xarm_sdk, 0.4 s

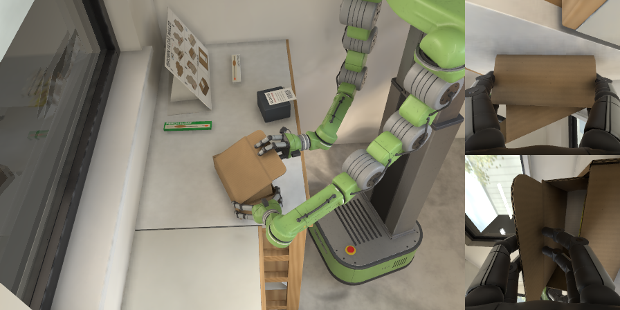R 511 -29 130, 99 0 11, 11 0 -99, 3, tips 19 -13 148, 18 6 145, -18 6 145, -18 -12 148. L 574 105 49, 1 -85 -53, 100 1 -1, 126, tips 20 80 142, 18 -78 143, -18 -76 143, -18 80 142. Base. Camera 828 910 1302, -15 -63 -76, -95 31 -8
right.set_servo_cartesian([510.9, -29.3, 130.4, -83.8, -0.1, -90.2])
right.set_gripper_position(21)
right.move_thumb(18.6, -12.8, 148.0)
right.move_index(18.4, 6.3, 145.3)
right.move_middle(-18.4, 6.0, 145.4)
right.move_ring(-18.4, -12.1, 147.9)
left.set_servo_cartesian([574.3, 104.9, 49.2, -179.3, 58.0, 91.4])
left.set_gripper_position(850)
left.move_thumb(19.8, 80.2, 142.3)
left.move_index(18.4, -77.9, 143.4)
left.move_middle(-18.4, -75.7, 143.0)
left.move_ring(-18.4, 80.0, 141.7)
base.move(0.0, 0.0, 0.0)

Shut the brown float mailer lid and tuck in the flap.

right.set_servo_cartesian([508.3, -30.2, 127.8, -97.8, 0.2, -90.5])
right.set_gripper_position(109)
right.move_thumb(18.6, -18.4, 147.0)
right.move_index(18.4, 15.7, 146.3)
right.move_middle(-18.4, 15.5, 146.2)
right.move_ring(-18.4, -19.2, 146.4)
left.set_servo_cartesian([571.2, 103.6, 45.3, -180.0, 58.1, 89.8])
left.move_thumb(18.8, 55.6, 149.3)
left.move_index(18.4, -39.0, 151.3)
left.move_middle(-18.4, -44.9, 149.7)
left.move_ring(-18.4, 40.6, 150.9)
base.move(-0.1, -0.1, 0.0)
